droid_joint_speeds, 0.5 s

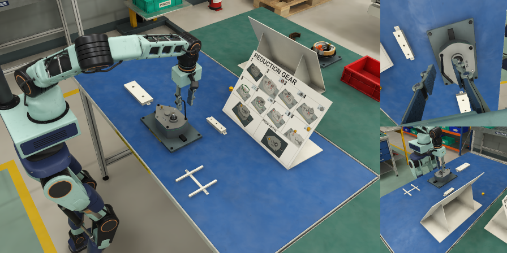R joints 72 56 69 95 -48 68 -83, 494 -208 161, 2 14 -99, -100 -1 -2, 40. Torso joints 424. Base. Camera -128 -1152 1057, 42 61 -67, 82 -57 -1

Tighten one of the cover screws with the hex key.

[-0.11, -0.05, 0.02, 0.10, -0.28, 0.04, -0.54, 0.71, -0.001, 0.000, 0.000, 0.000]
